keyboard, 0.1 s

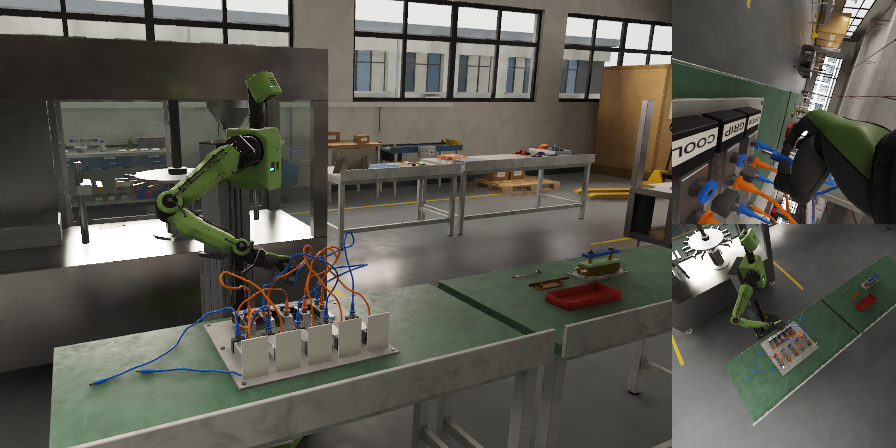R -130 644 1754, 69 45 -57, 62 4 79, 0, tips 18 35 106, 21 55 108, 7 46 61, -10 44 54. Base. Camera 1629, 0 24 97, 100 -1 0

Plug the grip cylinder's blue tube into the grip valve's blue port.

> d6 f4 s7 k1 e2 l2 x1
